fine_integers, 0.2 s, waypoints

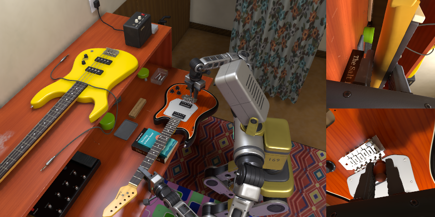R 313 -364 111, 3 6 -100, -80 60 2, 17. L 518 145 85, 78 -63 -1, -3 -5 100, 22. Base. Camera 263 916 1368, 12 -67 -73, -99 -15 -3
31308,-36403,11099,-13792,27677,640,1723,51770,14455,8534,14943,6624,7374,2211,0,0,0

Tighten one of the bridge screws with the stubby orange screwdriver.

31327,-36457,10909,865,31207,858,39,51748,14515,8125,14975,6683,7283,0,12,-8,-6
